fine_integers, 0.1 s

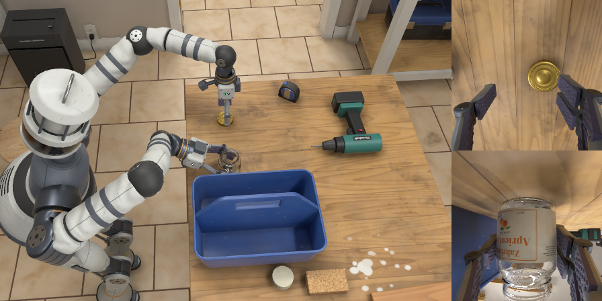R 510 60 50, 90 -17 -41, 19 98 0, 69. L 512 256 75, 1 -11 -99, -2 99 -11, 83. Camera 446 -672 1229, 4 56 -83, 100 -7 0
50951,6029,4950,1878,19853,-1240,6941,51159,25573,7530,-266,31310,-1774,8346

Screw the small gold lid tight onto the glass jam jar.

50947,6034,4959,1870,19845,-1243,5495,51214,27737,6714,-3087,31262,-146,8347
